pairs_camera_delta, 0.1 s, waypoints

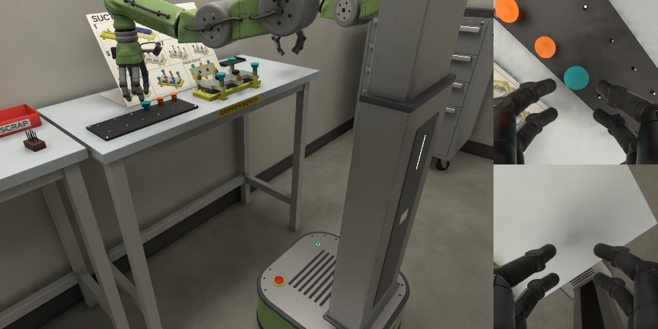R 160 -441 1333, 2 86 51, 98 -11 14, 40, tips 19 -28 147, 18 28 147, -18 28 146, -18 -28 147. L -326 -212 1031, 2 86 51, 3 51 -86, 42, tips 18 29 147, 18 -29 146, -18 -29 146, -18 29 146. Base. Camera 1258, -2 -86 -51

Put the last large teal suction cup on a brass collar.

R: position x=+0 y=+0 z=+0 rotation rx=-0.2 ry=-0.1 rz=-0.1 grip=+1 thumb thumb_x=+0 thumb_y=-1 thumb_z=+0 index index_x=+0 index_y=+1 index_z=+0 middle middle_x=+0 middle_y=+0 middle_z=+0 ring ring_x=+0 ring_y=+0 ring_z=+0 | L: position x=+1 y=-1 z=-1 rotation rx=-0.5 ry=+0.6 rz=+0.4 grip=+1 thumb thumb_x=+0 thumb_y=+0 thumb_z=+0 index index_x=+0 index_y=+0 index_z=+1 middle middle_x=+0 middle_y=+0 middle_z=+0 ring ring_x=+0 ring_y=+0 ring_z=+0 | base forward=+0 left=+0 turn_left=+0.0
